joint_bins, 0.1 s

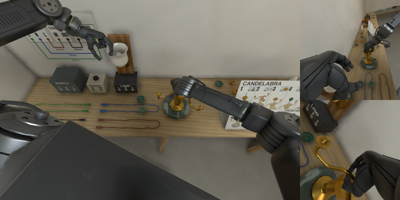R joints 67 10 -94 83 31 -57 45, 543 87 985, 17 -14 -98, 75 66 4, 2, tips 15 28 91, 15 47 93, 6 36 54, -9 33 89, -18 34 44. L joints 27 95 -28 101 132 -62 -23, 423 381 1202, -21 -37 -90, -87 50 0, 36, tips 13 -15 104, 20 -64 105, 5 -64 105, -8 -34 55, -18 -33 50. Torso joints 882. Base. Head 26 57. Camera 117 33 1539, 49 23 -84, 43 -90 0

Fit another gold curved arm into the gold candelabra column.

127 128 128 127 128 129 128 0 128 128 128 128 128 128 128 128 128 128 128 128 128 128 128 128 128 128 128 128 128 128 114 128 128 128 128 128 128 128 128 128 128 128 128 128 128 128 128 128 128 128 128 128
